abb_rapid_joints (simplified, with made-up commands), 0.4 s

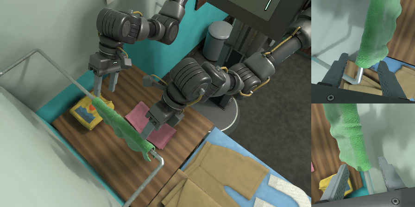R joints 60 -12 1 75 -12 -102 -75, 754 -113 1303, 54 15 -83, 83 3 55, 52. L joints 60 -12 -8 76 -1 -102 -75, 747 93 1302, 55 -12 -83, -84 -3 -55, 52. Torso joints 945. Base. Camera 881 259 1882, -32 -33 -89, -70 71 -2
T_ROB_R: MoveAbsJ [60.5,-12.3,0.8,75.0,-11.9,-102.1,-74.9], v10, fine, tool0;
T_ROB_R: g_MoveTo 51.9;
T_ROB_L: MoveAbsJ [60.0,-11.8,-7.5,75.7,-0.8,-102.3,-75.5], v10, fine, tool0;
T_ROB_L: g_MoveTo 51.7;
Set_torso [944.5];
Set_base [0.0,0.0,0.0];

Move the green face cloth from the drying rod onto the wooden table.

T_ROB_R: MoveAbsJ [66.4,-12.0,2.6,61.1,-10.8,-102.0,-75.2], v150, fine, tool0;
T_ROB_L: MoveAbsJ [65.4,-12.7,-3.7,62.7,-0.6,-102.2,-76.6], v150, fine, tool0;
